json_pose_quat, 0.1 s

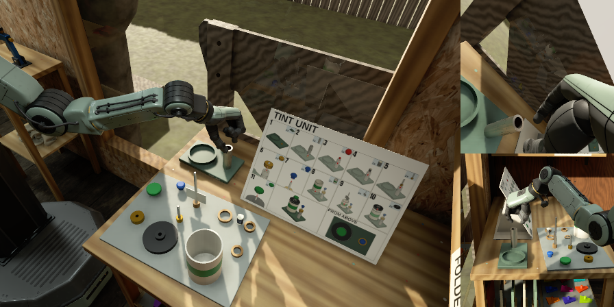R 753 347 142, 35 1 -93, 20 98 9, 16, tips 19 31 148, 21 81 150, 8 51 87, -13 48 78. Camera 1011 -292 770, -26 67 -70, 91 41 5
{"arm": {"position": [0.753, 0.347, 0.142], "rotation": [0.179, 0.105, 0.978, 0.025], "gripper": 0.016, "thumb": [0.019, 0.031, 0.148], "index": [0.021, 0.081, 0.150], "middle": [0.008, 0.051, 0.087], "ring": [-0.013, 0.048, 0.078]}}

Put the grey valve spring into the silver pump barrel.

{"arm": {"position": [0.784, 0.304, 0.132], "rotation": [0.180, 0.144, 0.973, 0.018], "index": [0.021, 0.081, 0.149], "middle": [0.008, 0.052, 0.088], "ring": [-0.013, 0.048, 0.080]}}
